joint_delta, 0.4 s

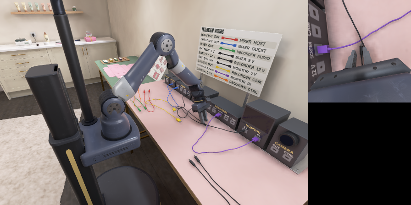R joints 3 51 82 -35 45 99, 572 -120 847, 9 -41 -91, -98 -21 -1, 22. Torso joints 495. Base. Camera -42 -670 1429, 38 77 -51, 89 -45 -1

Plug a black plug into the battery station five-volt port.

R502512510488482515500 B500500500
